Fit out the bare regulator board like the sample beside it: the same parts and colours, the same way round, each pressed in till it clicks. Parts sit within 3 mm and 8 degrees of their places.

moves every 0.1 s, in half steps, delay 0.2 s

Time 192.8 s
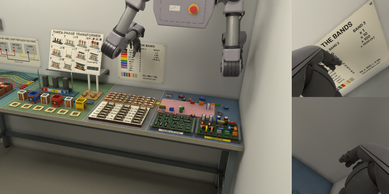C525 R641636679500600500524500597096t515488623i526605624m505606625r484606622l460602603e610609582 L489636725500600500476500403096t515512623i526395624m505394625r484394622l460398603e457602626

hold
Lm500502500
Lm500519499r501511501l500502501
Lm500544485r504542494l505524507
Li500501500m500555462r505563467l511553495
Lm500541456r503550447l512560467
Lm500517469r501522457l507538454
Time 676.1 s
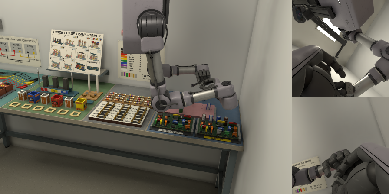C525 R582642600434537565548454575009t515535623i522559625m505559625r488542556l472539551e523641549 L582642609494518402537592514021t515478624i523429626m505457574r489460566l473463559e519641666

L499500498498500501500
hold
R499502498499500498500 L499502503501498502500
R499508487493502494500 L501508513510490507500
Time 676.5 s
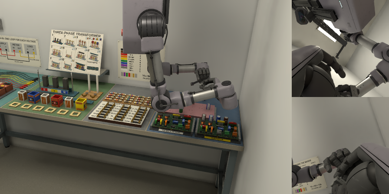C525 R582642600434537565548454575009t515535623i522559625m505559625r488542556l472539551e523641549 L582641612494517402537592514021t515478624i523429626m505457574r489460566l473463559e519640669

R496514476486504489500 L501512522519482513500
R495518469483504486500 L501514526523478516500
R495520469483504486500 L503516525523478516500
R497520469483504486500 L505516526523478518500
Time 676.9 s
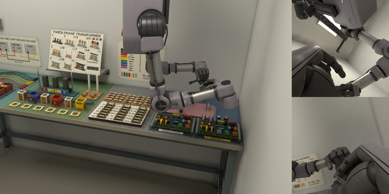C525 R582644597436543564547456576009t515535623i522559625m505559625r488542556l472539551e522641547 L582643615500524403531592523021t515478624i523429626m505457574r489460566l473463559e515640673

R496520471483504486500 L503516525522478519500
R494520472483504486500t506537480i498476489m500478488r500501500l500501500 L503516525521476517500
R493518470483504486500 L503516525523478516500
R495518469482506484500 L504516524523478516500
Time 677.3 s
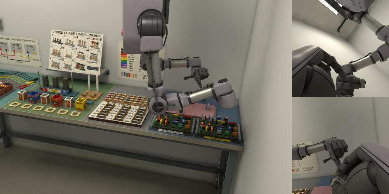C525 R581649591444557560546461580009t515535623i522559625m505559625r488542556l472539551e519642542 L584647621510541409514590542021t515478624i523429626m505457574r489460566l473463559e507637683

R495518469483506486500 L504516524523478516500
R495520469483504486500 L503516525523478518500
R496520471483504486500 L504516523523478518500
R496520471483504486500 L505516522523476516500
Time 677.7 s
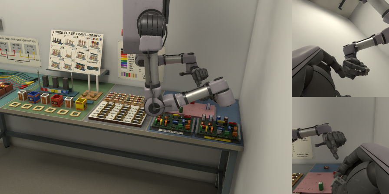C525 R580653584453570553545467583009t515535624i522559625m505559625r488543556l472540551e515642538 L585651627518558420495581558021t515478624i523429626m505457574r489460566l473463559e499634690

R494520472483504486500 L504516523523476516500
R494520472483504486500 L504516524523478516500
R495520469481504487500 L506516524523478518500
R495520469483504486500 L505516522523478518500
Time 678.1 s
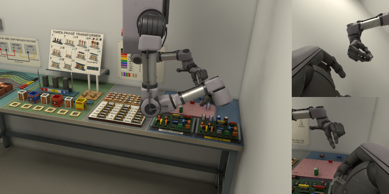C525 R580658577462581545545473585009t515535624i522559625m505559625r488543556l472540551e510642536 L586655632522573435475569568021t515478624i523429626m505457574r489460566l473463559e492631694

R496520471482504484500 L505516522523478516500
R494520472483506486500 L505518522524478515500
R495520474483506486500 L508518523524478515500
R495520469483504486500 L507518521523478518500
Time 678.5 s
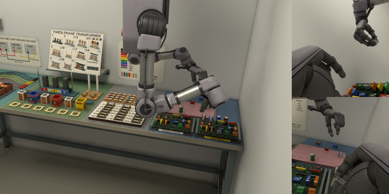C525 R579663570473590534545480587009t515535624i522559625m505559625r488543556l472540551e505642534 L587659638521585452455552573021t515478624i523429626m505457574r489460566l473463559e488632691

R496520471482504484500 L508518523523478518500
R494522472480504485500 L508516523525478517500
R494522472481504487500 L506518524525478517500
R496520471483504486500 L506518524525478517500
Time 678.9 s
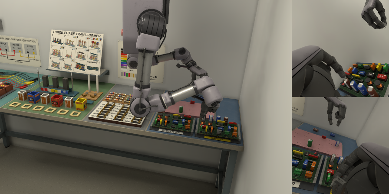C525 R578667565483595525546486587009t515535624i522559625m505559625r488543556l472540551e499641534 L588663643517593468440535572021t515478624i523429626m505457574r489460566l473463559e488636680

R495520469483504486500 L508518523523478518500
R494520472483506486500 L508520523523478516500
R494520476483506486500 L508518523523480516500
R495512485490502492500 L503512512516488511500
